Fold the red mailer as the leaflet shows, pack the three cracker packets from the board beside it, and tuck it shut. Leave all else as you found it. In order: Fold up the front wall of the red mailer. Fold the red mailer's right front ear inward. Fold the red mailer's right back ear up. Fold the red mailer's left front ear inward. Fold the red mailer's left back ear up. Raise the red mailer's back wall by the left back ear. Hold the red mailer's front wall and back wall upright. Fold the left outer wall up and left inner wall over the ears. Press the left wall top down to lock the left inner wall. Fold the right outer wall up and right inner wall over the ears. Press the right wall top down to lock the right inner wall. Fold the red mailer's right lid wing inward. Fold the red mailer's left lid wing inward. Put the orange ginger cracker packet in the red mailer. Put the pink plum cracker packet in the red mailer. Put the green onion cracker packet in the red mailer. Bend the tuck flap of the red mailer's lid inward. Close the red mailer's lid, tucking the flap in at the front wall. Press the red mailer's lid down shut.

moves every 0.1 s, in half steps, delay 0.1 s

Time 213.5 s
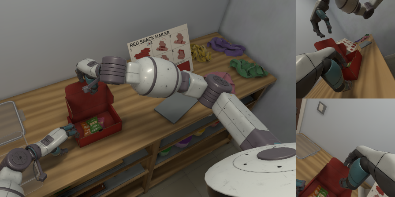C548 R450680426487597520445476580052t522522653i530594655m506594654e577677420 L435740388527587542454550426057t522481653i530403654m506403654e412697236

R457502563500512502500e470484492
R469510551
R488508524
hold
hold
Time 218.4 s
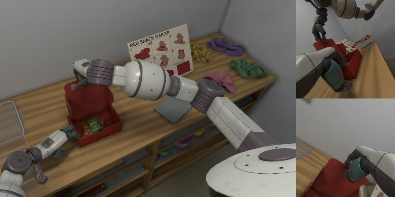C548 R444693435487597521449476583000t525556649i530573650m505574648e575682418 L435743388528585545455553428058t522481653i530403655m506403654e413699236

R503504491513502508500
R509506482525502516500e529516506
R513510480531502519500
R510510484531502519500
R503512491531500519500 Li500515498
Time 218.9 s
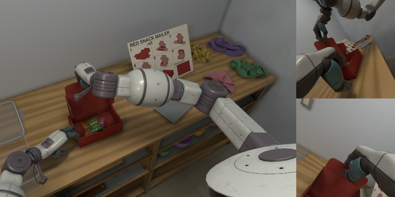C548 R446693432478590537453457577000t525556649i530573650m505574648e581686418 L435743388528585545455553428058t522481653i530403655m506403654e413699236

R497514496531500519500
R496518503531502519500e518526497
R495524507531502519500e516526496
R492532511531502519500e513532494
R488540514531500519500e508538489
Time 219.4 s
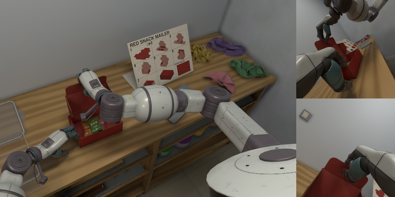C548 R446695433463571560463430561000t524557648i530575651m504576649e586693418 L435743388528585545455553428057t522481653i530403655m506403654e413699236

R483550519531500517500e506542485
R479556521531500517500e500542484
R477560524527500516500e495542483
R478562526524500514500e491538481
R480558525523500515500e487532482
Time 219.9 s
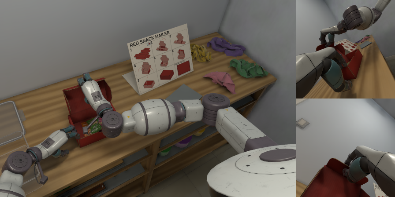C548 R442704438453544577477410537000t524557648i530574650m505574648e587702414 L435743388528585545455553428057t522481653i530403655m506403654e413699236

R481556523518500511500 Li500515497
R486540516509500507500
hold
Li500515498
hold
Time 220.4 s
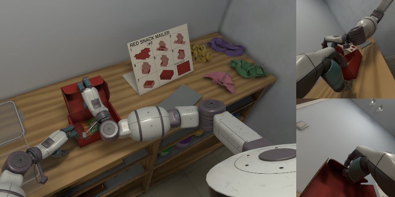C548 R440709442451533580483406528000t524556648i530574650m505574648e585706412 L435743388528585545455553428058t522481653i530403654m506403654e413699236

Rt502517492i500489496m501489495
Rt501509496i500494498m501495498
Rt500500499i500501500m500500501
Rt500500499m500501500
Rt500499500i500501500 Li500515499
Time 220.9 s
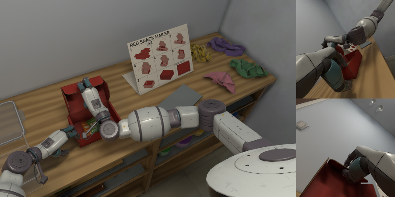C548 R440709442451534580483406529001t524554649i530576650m505575648e585706412 L435743388528585545455553428058t522481653i530403654m506403654e413699236

Rm500501500
Rt500498500i500501500m500502500
Rt499491502i500508502m500508502
Rt498480503i500515503m501511504
Rt499476504i500520504m501520505 Li500516498
R495502505493502495500t499486503m502514505
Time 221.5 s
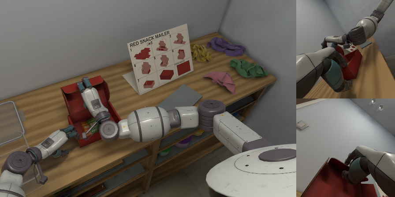C548 R440710441451534580483406529032t522538652i530591654m505589652e585706412 L435743388528585545455553428058t522481653i530403655m506403654e413699236

R495490505480502487500t499490501m502514503
R493478505471500482500t499489501i500506500m501507501e500470514
R493476505466500479500t499485500i500509499m500505499e497462517
R495482505464500479500t499482500i500509500m499505500e494462513
R496492503464500479500t500483500i500509500m499507500e492468511
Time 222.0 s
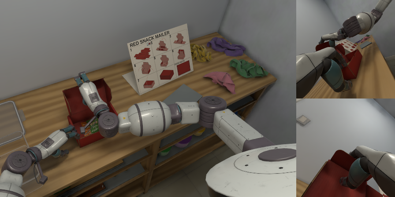C548 R439706442457556571471417548062t521521653i530604654m507603654e584699415 L435743388528585545455553428058t522481653i530403655m506403654e413699236

R496498501466500479500t500489500i500509500m499510500e489470510
R498512498464500477500t500492500i500510500m500511500
R498512500464500479500
R500518498464500479500m500504500
R503518491466500479500i500499500m500500499e484478502
